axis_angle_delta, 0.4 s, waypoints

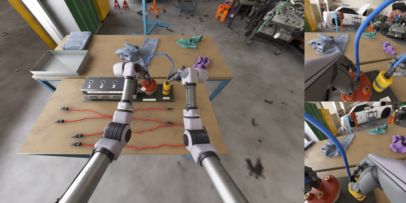R 729 -121 164, 5 72 -69, 95 -26 -20, 5, tips 14 33 124, 22 61 126, 5 45 63, -12 43 56, -28 40 51. L 730 28 168, -9 -61 -79, -99 -3 13, 4, tips 10 -34 124, 22 -60 125, 5 -45 63, -12 -43 56, -28 -40 51. Base. Head 0 59. Camera 227 0 697, 51 0 -86, 0 -100 0

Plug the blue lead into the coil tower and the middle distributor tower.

right position: -0.8 -3.2 2.9; rotation: -1.00 0.04 0.07 2.5; gripper: 1.6; thumb: 0.1 -0.8 0.0; index: 0.1 0.8 0.0; middle: 0.0 -0.2 0.6; ring: 0.0 -0.1 0.5; little: 0.0 -0.1 0.4
left position: -0.7 4.6 2.9; rotation: 0.88 -0.46 0.13 6.6; gripper: 1.5; thumb: 0.3 0.9 0.1; index: 0.1 -0.8 0.1; middle: 0.0 0.1 0.6; ring: 0.0 0.3 0.6; little: 0.0 0.1 0.4
base: 0.0 0.0 0.0
